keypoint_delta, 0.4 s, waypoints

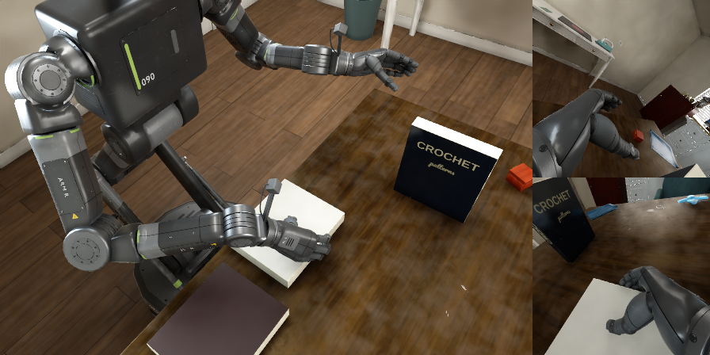R 59 837 554, 28 69 66, 83 17 -53, 74, tips 15 3 124, 21 91 125, 4 93 125, -12 92 122, -28 93 108. L 311 645 879, 76 24 -60, -62 0 -79, 91, tips 15 7 125, 21 -100 126, 4 -100 126, -13 -100 121, -28 -100 105. Camera 887, -4 76 65, 100 5 0

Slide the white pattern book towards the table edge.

R456499536501502497494500504t500500500i500500500m500496500r500499500l500500500 L499500500501500499501498499t500500500m500500500l500500500
